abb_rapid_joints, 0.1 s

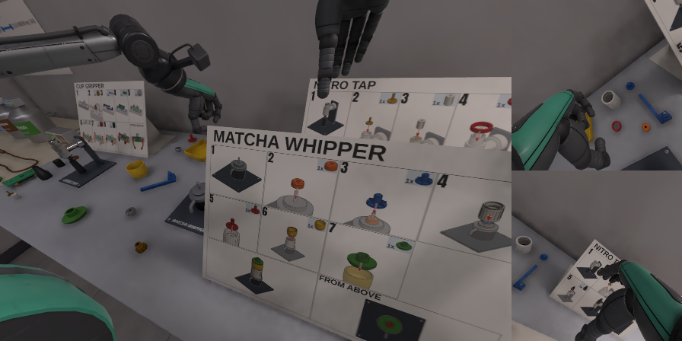R joints 122 11 -65 87 -111 109 -112, 513 45 1131, 0 0 -100, 100 0 0, 96, tips 15 -12 123, 21 106 124, 4 106 125, -13 107 122, -28 104 102. L joints -1 115 28 112 95 -60 37, 536 318 1008, -1 1 -100, -100 0 1, 23, tips 16 -20 106, 17 -73 108, 6 -43 74, -10 -40 66, -21 -39 60. Torso joints 155. Base. Head 22 27. Camera 192 34 1203, 69 33 -64, 36 -93 -9
T_ROB_R: MoveAbsJ [121.6,11.0,-64.6,87.1,-111.4,109.3,-111.9], vmax, fine, tool0;
T_ROB_R: g_MoveTo 96.0;
T_ROB_R: Set_thumb [14.9,-11.9,123.1];
T_ROB_R: Set_index [21.1,105.6,124.2];
T_ROB_R: Set_middle [3.9,106.2,125.3];
T_ROB_R: Set_ring [-12.6,106.7,121.6];
T_ROB_R: Set_little [-28.2,104.3,102.2];
T_ROB_L: MoveAbsJ [-0.8,114.8,27.6,112.2,94.9,-60.3,36.8], vmax, fine, tool0;
T_ROB_L: g_MoveTo 23.3;
T_ROB_L: Set_thumb [16.1,-19.8,106.5];
T_ROB_L: Set_index [16.5,-72.9,107.5];
T_ROB_L: Set_middle [5.9,-43.2,74.5];
T_ROB_L: Set_ring [-10.0,-40.5,65.9];
T_ROB_L: Set_little [-21.5,-39.2,59.8];
Set_torso [155.0];
Set_base [0.0,0.0,0.0];
Set_head [22.0,26.9];

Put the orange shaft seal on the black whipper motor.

T_ROB_L: MoveAbsJ [-10.8,122.7,29.1,110.7,91.9,-50.6,44.6], vmax, fine, tool0;
T_ROB_L: g_MoveTo 20.6;
T_ROB_L: Set_thumb [16.3,-21.9,105.8];
T_ROB_L: Set_index [16.5,-70.3,107.0];
T_ROB_L: Set_middle [5.9,-43.2,73.5];
T_ROB_L: Set_ring [-10.1,-40.5,65.8];
T_ROB_L: Set_little [-21.4,-39.2,58.8];
